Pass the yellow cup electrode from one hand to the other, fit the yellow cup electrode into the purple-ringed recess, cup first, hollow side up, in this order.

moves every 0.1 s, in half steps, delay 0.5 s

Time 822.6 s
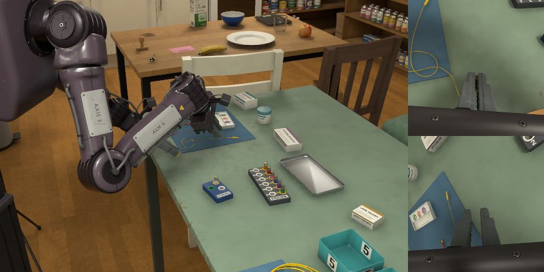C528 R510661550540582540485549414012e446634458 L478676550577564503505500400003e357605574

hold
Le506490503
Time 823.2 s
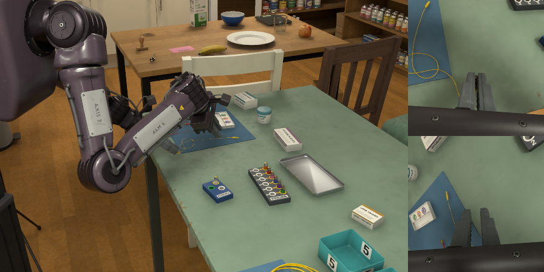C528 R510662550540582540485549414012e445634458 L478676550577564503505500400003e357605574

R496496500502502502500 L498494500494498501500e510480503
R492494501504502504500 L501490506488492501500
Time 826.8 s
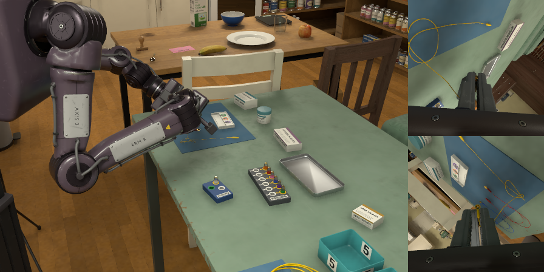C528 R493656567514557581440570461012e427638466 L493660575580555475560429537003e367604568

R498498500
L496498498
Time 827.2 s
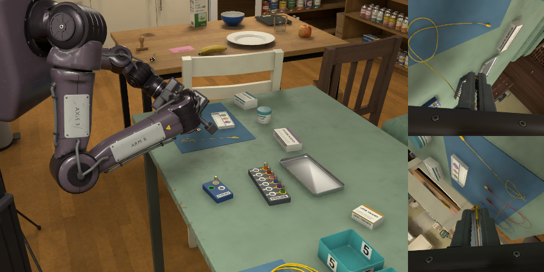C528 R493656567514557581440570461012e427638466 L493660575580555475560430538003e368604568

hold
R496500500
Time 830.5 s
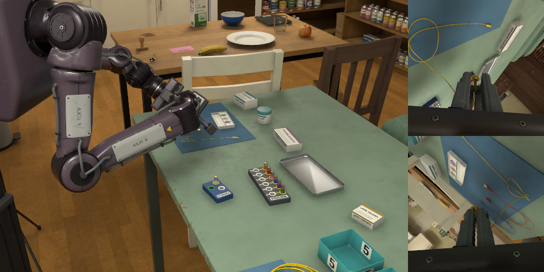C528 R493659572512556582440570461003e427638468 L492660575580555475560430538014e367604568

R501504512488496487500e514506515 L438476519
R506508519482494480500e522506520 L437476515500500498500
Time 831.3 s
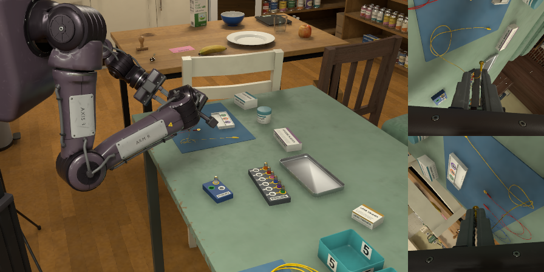C528 R494661576517564575452571449003e432639471 L475653581580555476560429538014e348609577

R511508523475492477500 L437478509
R511508523475492475500 L437478511
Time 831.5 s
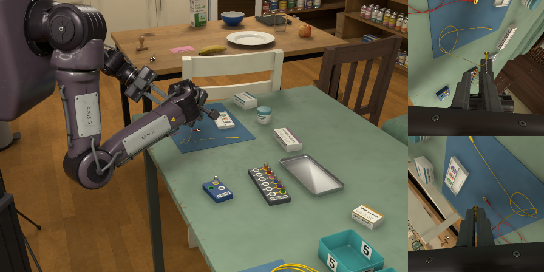C528 R496662579520570569460570441003e436639472 L468651582580555476560429538014e340610578

R513508525477492475500 L441480511
R513508525477490476500 L451484508
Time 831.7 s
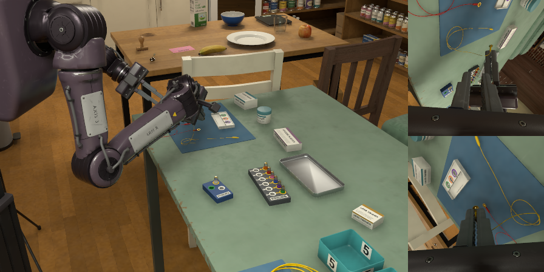C528 R498664582525574563468568434003e441639473 L461649584580555476560429538014e334610579

R513506525477490476500 L464490504
R511506525477492476500 L476492503
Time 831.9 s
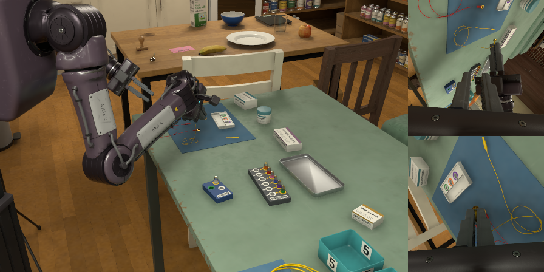C528 R499664584529576558474565428003e445639473 L456647585580555476560429538014e330610580

R513508523475492475500 L486494502
R513506523475492475500
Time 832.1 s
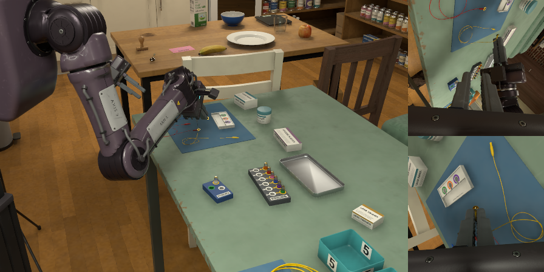C528 R501666588536579550485558420003e458635474 L448644587580555476560429538014e321609580

R513504525477492476500
R511504525477490476500
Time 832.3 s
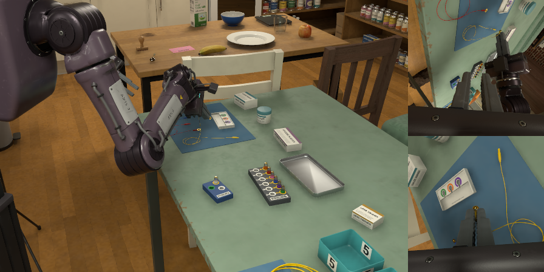C528 R502667591541580545493552415003e466633477 L444643587580555475560429538014e317609580

R511506525477490476500
R513506525475492477500
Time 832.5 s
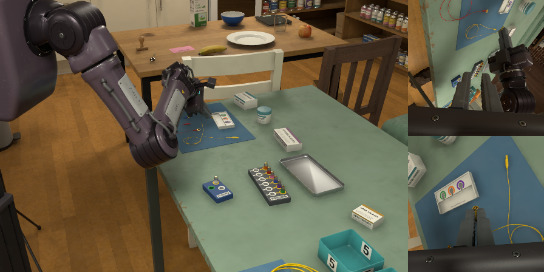C528 R504668593547579538500543410003e474629482 L442643588580555475560429538014e316609580

R513506527475492477500
R515510526477490476500
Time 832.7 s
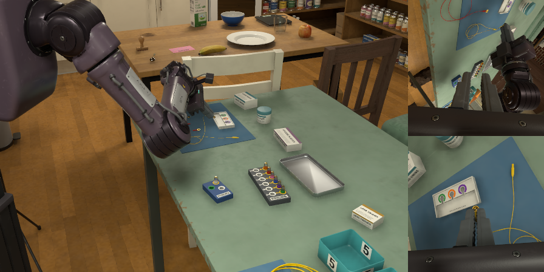C528 R505669595552578534505537407003e477627485 L442643588580555475560430538014e316609580

R517520524479492478500
R520528518484494484500
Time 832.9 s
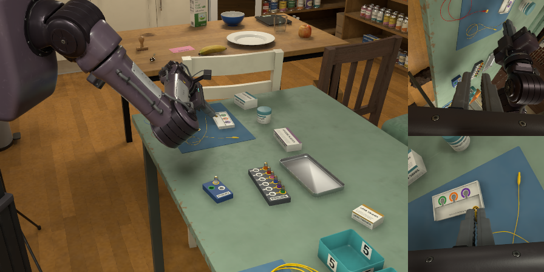C528 R507670599560575528513525404003e483621494 L443643588580555475560430538014e316609580

R516528512491496491500
R511522505
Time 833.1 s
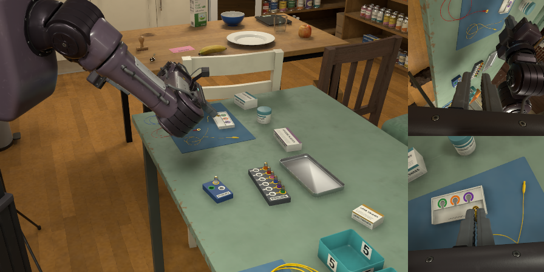C528 R509671602565572522517514403003e485618501 L442643588580555475560430538014e316609580

R504514502
hold
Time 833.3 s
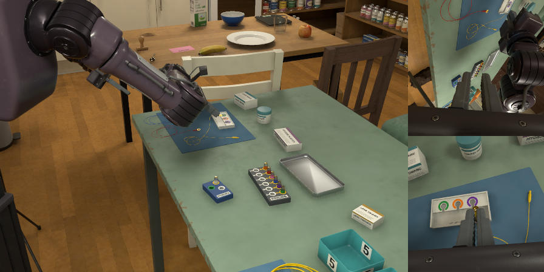C528 R511673605571568518521504402003e486615507 L442643588580555475560430538014e316609580

hold
hold
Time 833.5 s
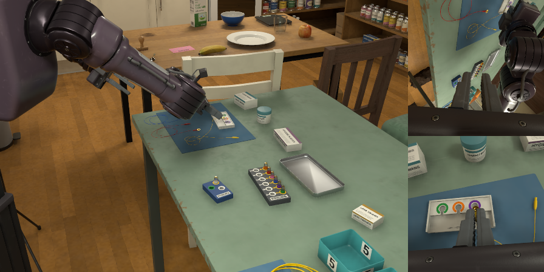C528 R514677607573566517523499403003e486614511 L443643588580555475560430538014e316609580

R502500500500500498500
R504500500
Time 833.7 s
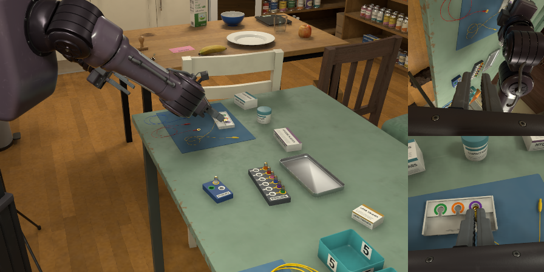C528 R515679607573566517523499403003e485614512 L443643588580555475560430538014e316609580

R504500500
R504502500
R500504500
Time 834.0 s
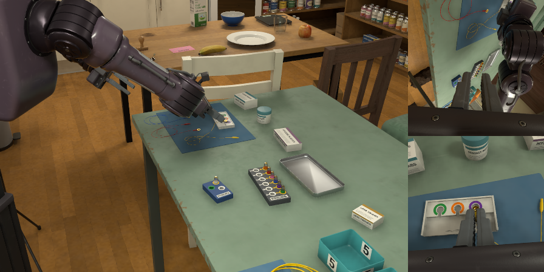C528 R515679607573566517523499403003e485614512 L442643588580555475560430538014e316609580

R498502498
R498502498
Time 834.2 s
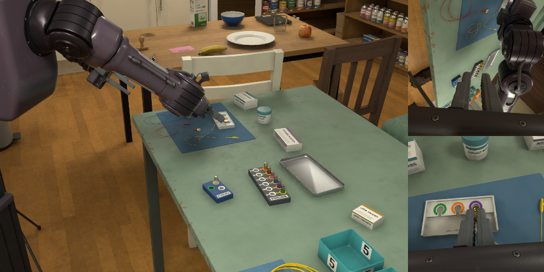C528 R515679607574565517523499403003e485614513 L442643588580555475560430538014e316609580

R500502498
hold
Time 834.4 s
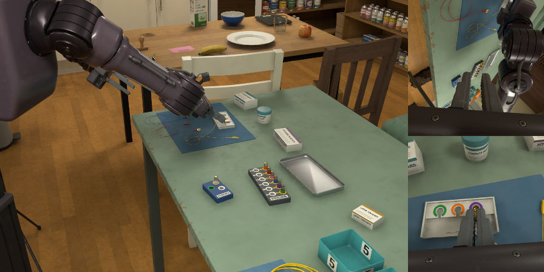C528 R516679607574565517523499403003e485614513 L442643588580555475560430538014e316609580

hold
R498498498502500500510
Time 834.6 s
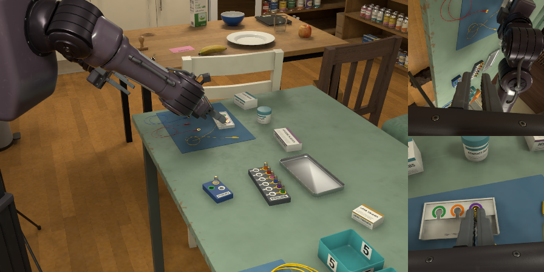C528 R516680608574565517523499403003e485614513 L443643588580555475560430538014e316609580

R498498498502500500507
hold
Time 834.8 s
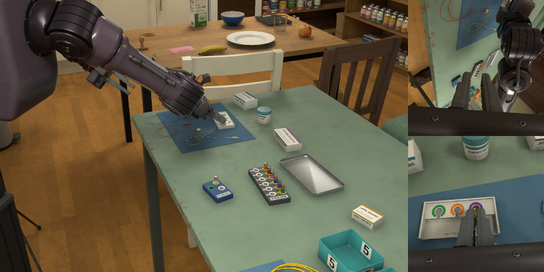C528 R516681607574565517523499403003e485614513 L442643588580555475560430538014e316609580

hold
hold
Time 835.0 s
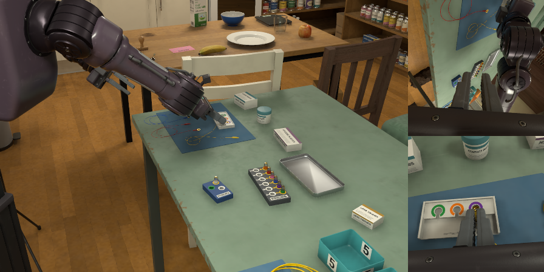C528 R516681608574565517523499403003e485614513 L442643588580555475560430538014e316609580

hold
R498496498
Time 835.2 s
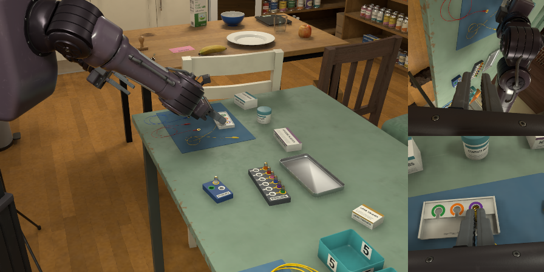C528 R516681608574565517523500403003e485614513 L442643588580555475560430538014e316609580

R498484498
R494470497
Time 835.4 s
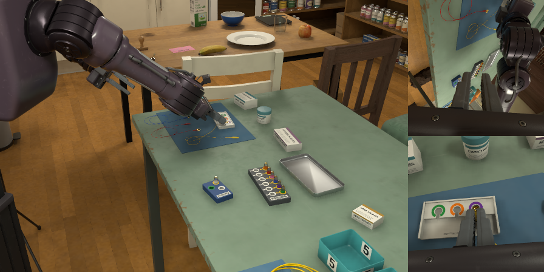C528 R516681608574565517523500403009e485614513 L442643588580555475560430538014e316609580

R479450494
R463432490498500498531
R456422489
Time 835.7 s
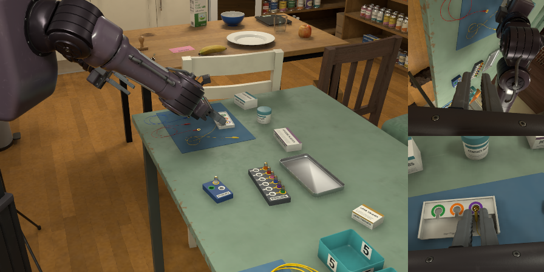C528 R516681608574565517523500403009e485614513 L443643588580555475560430538014e316609580

R454426487500500500500
R460438489
